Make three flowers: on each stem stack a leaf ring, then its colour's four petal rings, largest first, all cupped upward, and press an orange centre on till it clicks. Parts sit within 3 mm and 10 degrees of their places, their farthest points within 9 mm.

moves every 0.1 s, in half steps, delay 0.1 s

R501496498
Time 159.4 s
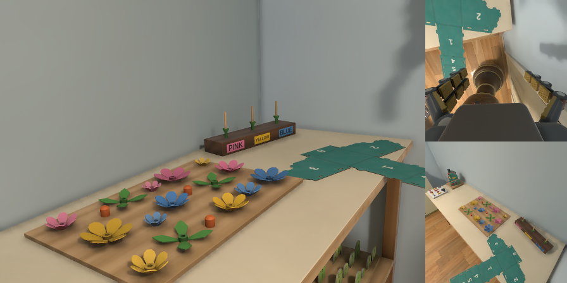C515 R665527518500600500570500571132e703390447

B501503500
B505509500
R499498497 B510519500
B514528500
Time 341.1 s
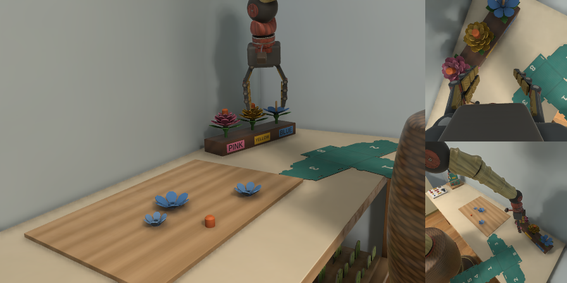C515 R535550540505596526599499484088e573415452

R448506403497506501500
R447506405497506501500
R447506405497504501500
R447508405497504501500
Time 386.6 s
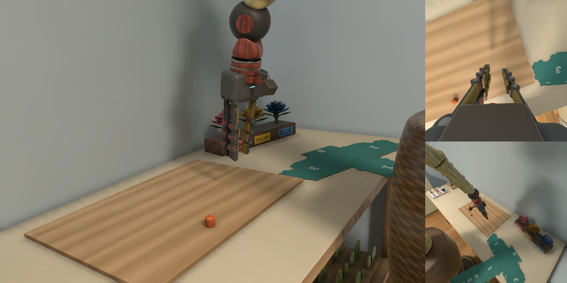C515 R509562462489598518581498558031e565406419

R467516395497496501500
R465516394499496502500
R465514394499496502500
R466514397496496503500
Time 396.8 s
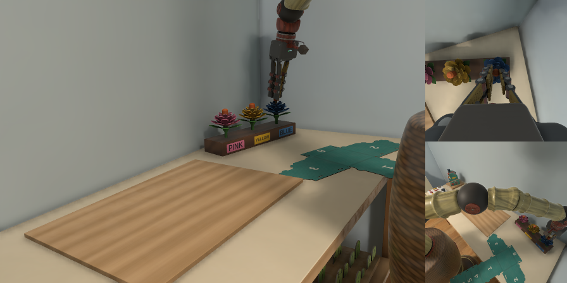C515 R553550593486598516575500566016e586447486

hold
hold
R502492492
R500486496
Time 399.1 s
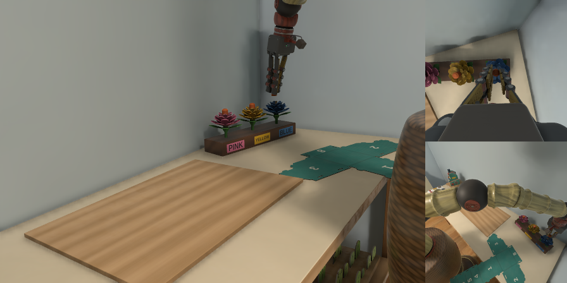C515 R551546593486598516575500566016e586444485

R508506490506500501500
R506508489
R505508491504500502500
R503508495
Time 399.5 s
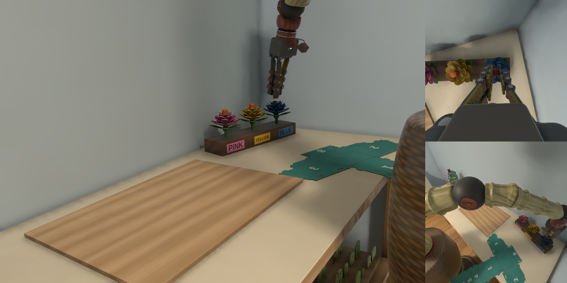C515 R552548592486597519575498566016e587441483

hold
R501496498
hold
hold
R500498496
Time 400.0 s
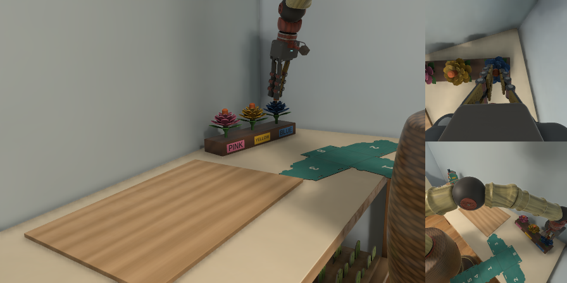C515 R553549591485597520575498566016e587441483

R500502496
R501506498
R501508498
R502508496
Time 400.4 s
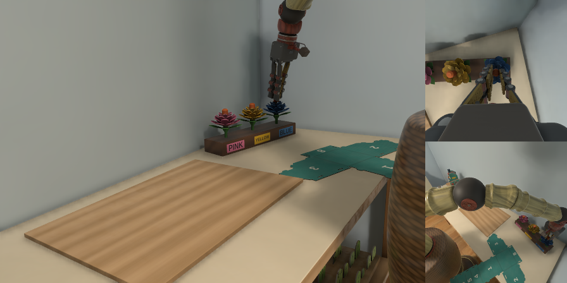C515 R553551592485597520575498566016e587442483

R500510496
R500512496
R500518496
R500526496501500498500
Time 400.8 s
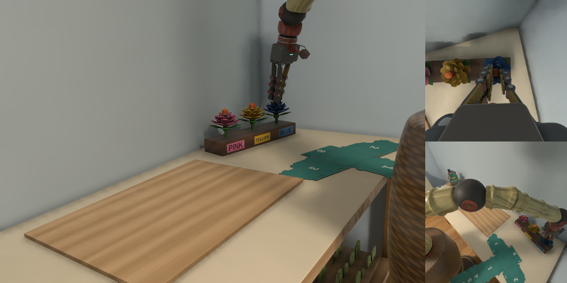C515 R553552591485597520575498566016e587443484

R501532494
R501534494
hold
hold
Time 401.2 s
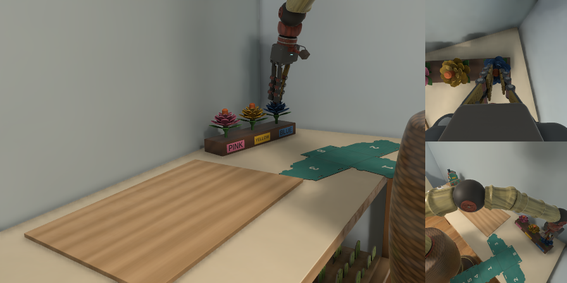C515 R553552591485597521575497566017e587444484

R500522496
R500510496
R500502496
R500494496
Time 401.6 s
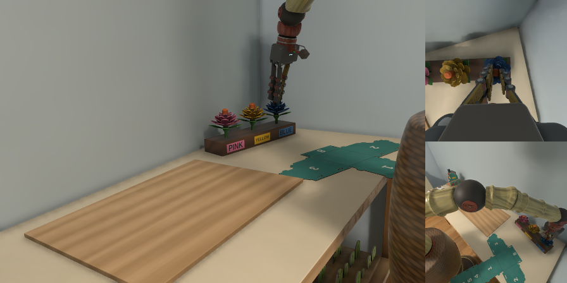C515 R553552591486597520575497566017e586444484

R502492496
hold
hold
hold
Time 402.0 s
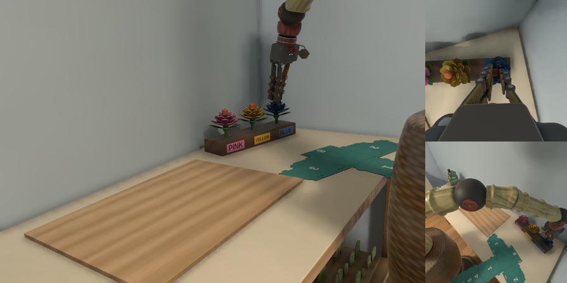C515 R553552592486597520575497566017e587443483

R500494496500500500511
hold
hold
hold
hold
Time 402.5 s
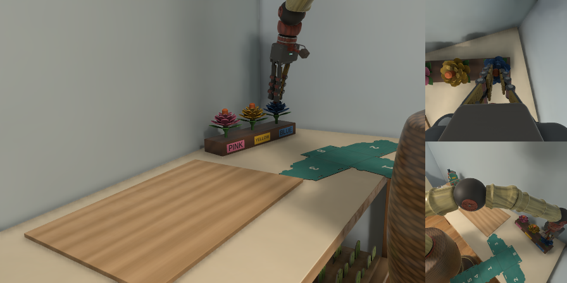C515 R553552592486597520575498566017e587442483

hold
hold
hold
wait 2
R499494497493500496500
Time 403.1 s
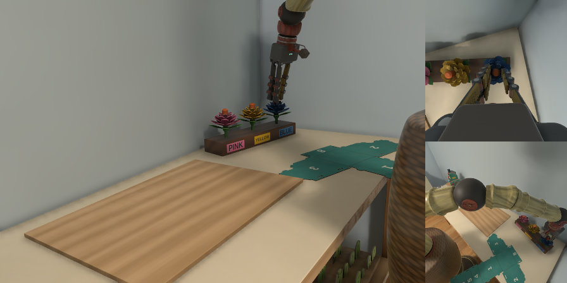C515 R553552591486597520575497566028e587442483

R498494499486500492500
R500498500486500492500
R500500500488500493500
hold
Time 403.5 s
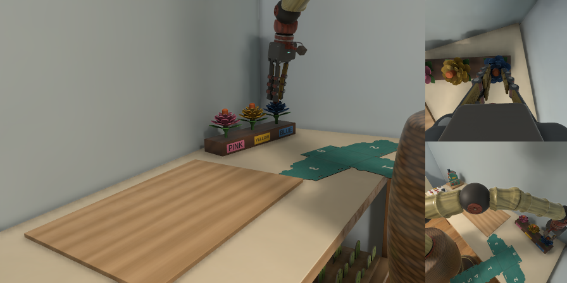C515 R552552592490599512575500566028e585448486

hold
hold
R501494494500500500472
R500496496
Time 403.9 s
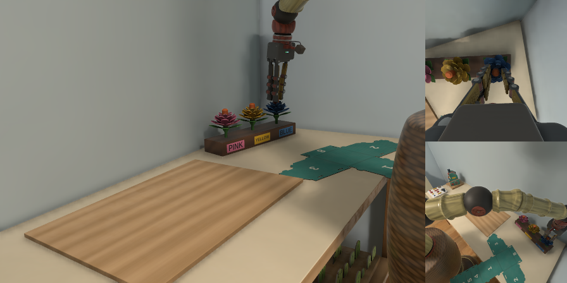C515 R552552592491599509575500566028e585451488

hold
hold
hold
hold
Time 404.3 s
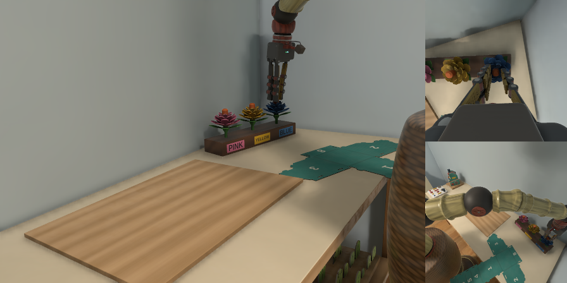C515 R552552592491599509575500566023e584451488

hold
hold
hold
hold
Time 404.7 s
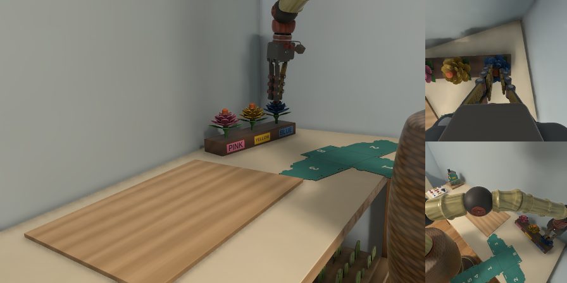C515 R552552592491599509575500566017e585451488

R500496496
R500500496
R500506496
R501516494
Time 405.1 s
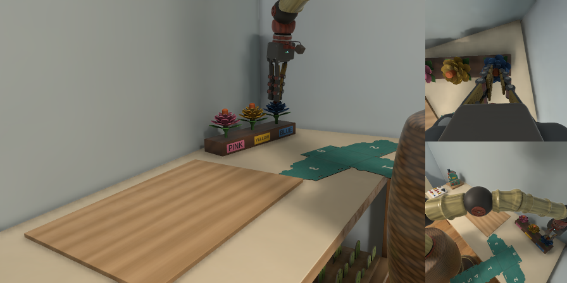C515 R552552592491599509575500566016e584451488

R501526494
R501536494
R501544494
R501546494
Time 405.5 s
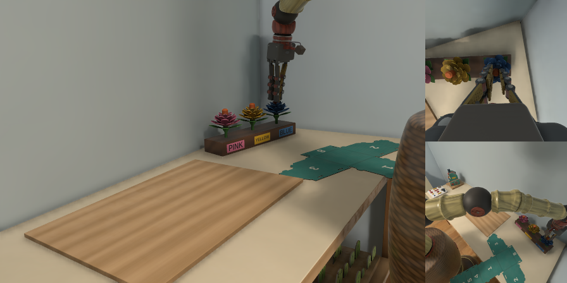C515 R552552592491599510575500566016e584452488

hold
hold
R501530494
R501516494
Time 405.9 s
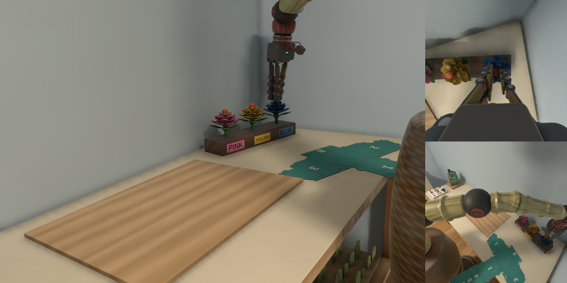C515 R552552592491599510575500566016e584454489

R500504496
R502494496
R502492496
hold
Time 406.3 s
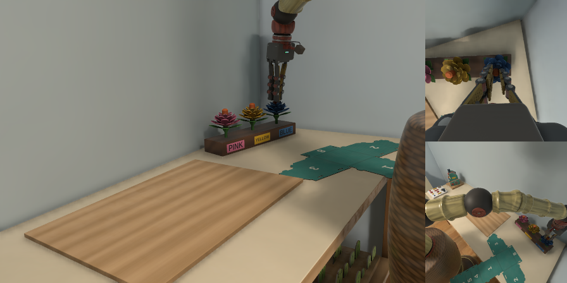C515 R552552592492599509575500566016e584453488

hold
R500492496500500500512
hold
hold
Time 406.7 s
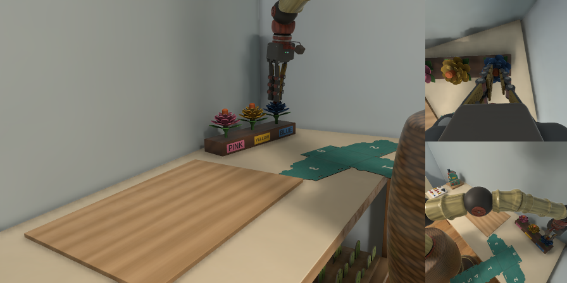C515 R552552592492599509575500566016e584451488

hold
hold
hold
hold
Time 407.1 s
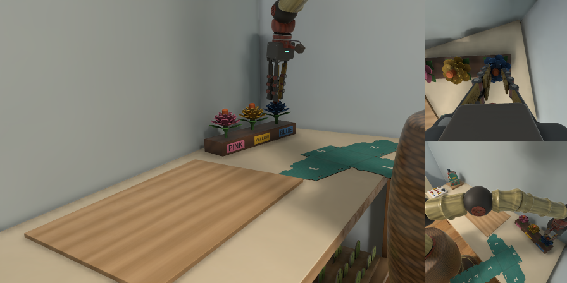C515 R552551592492599509575500566029e584451488

hold
R500486496
R500474496502500501540
R503454495502500501540
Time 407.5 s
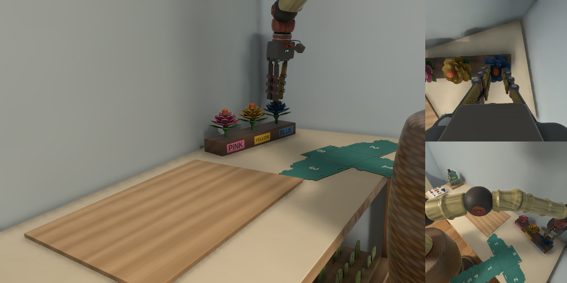C515 R552550592491599509575500566028e584451488

R507438492500500500540
R511422488500500500540
R516418484500500500540
R522428480500500500540
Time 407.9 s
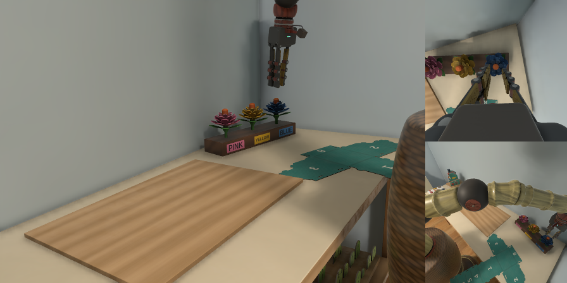C515 R554537591491599510575500566032e586443485

R525446479
R519464483
R511478488
R506488494
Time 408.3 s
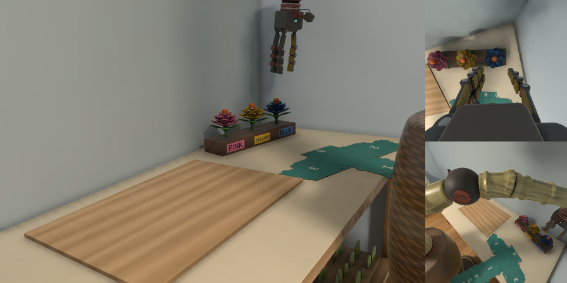C515 R558527588491599510575500566065e588434481

R502494496
hold
hold
hold
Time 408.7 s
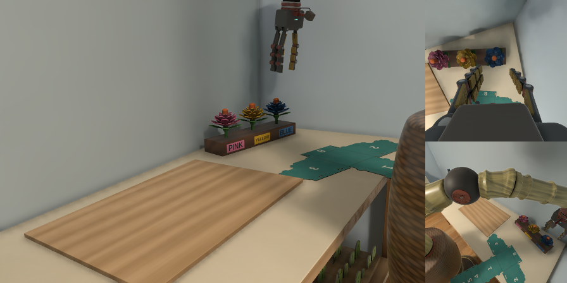C515 R559527588491599509575500566069e589433481

hold
R500496496
hold
hold
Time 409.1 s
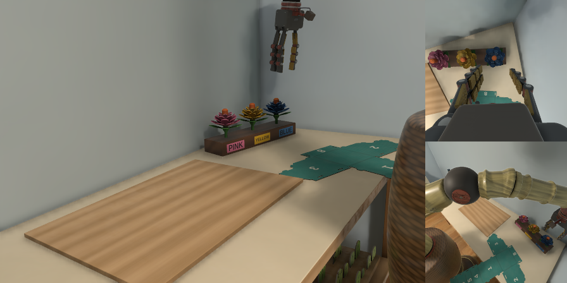C515 R559526588491599509575500566069e589433481

hold
hold
hold
hold
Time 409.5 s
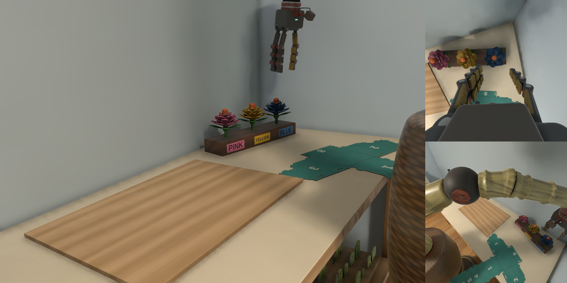C515 R559527588491599509575500566069e589433481

done
